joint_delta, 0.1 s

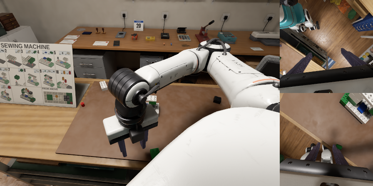R joints 77 51 -80 140 -96 96 107, 286 -172 947, 0 0 -100, -33 -95 0, 54. L joints 2 132 25 95 137 -106 21, 332 377 1275, 0 0 -100, 0 100 0, 128. Torso joints 397. Base. Head -43 43. Camera 130 -55 1371, 54 -50 -68, -68 -73 0

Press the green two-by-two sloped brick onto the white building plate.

R500501500500500500499500 L497502501499500501500500 B500500452
